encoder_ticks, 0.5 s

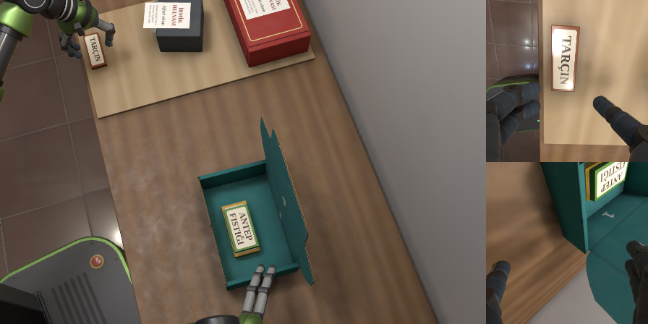R joints 19 -4 111 -5 -88 -73, 531 -304 111, 60 36 -71, 27 74 61, 126, tips 0 -75 145, 12 74 147, -12 74 147. L joints 38 -1 109 31 -79 132, 446 431 88, 3 -1 -100, 98 -20 3, 59, tips 0 39 146, 12 -38 146, -12 -38 146. Torso joints 729. Base. Camera 433 -381 1208, 16 31 -94, 89 -46 0
2261,2007,3316,1986,1048,1218,126,0,-75,145,12,74,147,-12,74,147,2481,2031,3283,2403,1150,3549,59,0,39,146,12,-38,146,-12,-38,146,729,0,0,2048

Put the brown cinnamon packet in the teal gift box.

2261,2007,3316,1986,1048,1218,126,0,-75,146,12,74,147,-12,74,147,2494,2046,3268,2384,1146,3560,60,0,39,146,12,-38,146,-12,-38,146,729,0,0,2048
